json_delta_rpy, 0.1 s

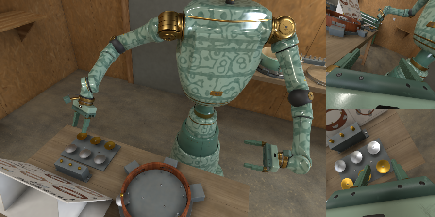R 280 -643 913, 40 -28 -87, -59 -81 -1, 58. L 383 120 886, -28 -96 -7, -95 26 15, 110. Base. Camera 953 -275 1590, -77 2 -63, -1 100 4

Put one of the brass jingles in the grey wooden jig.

{"right": {"position": {"x": -0.6, "y": -0.4, "z": -6.5}}}
